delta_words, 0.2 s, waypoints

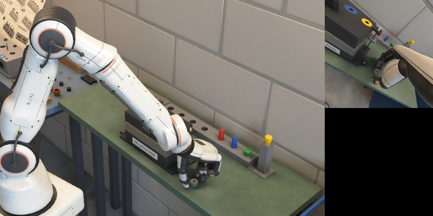R 123 1032 1182, -1 100 0, 74 0 67, 38, tips 21 37 177, 33 96 178, 9 96 178, -14 57 94, -30 55 84. Base. Camera 1059, 1 54 84, 100 -2 0

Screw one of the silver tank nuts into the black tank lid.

R right 1 down 5 tipaway 0 open 1t500500500i500500500m500500500r499500500l500500500 B500500500
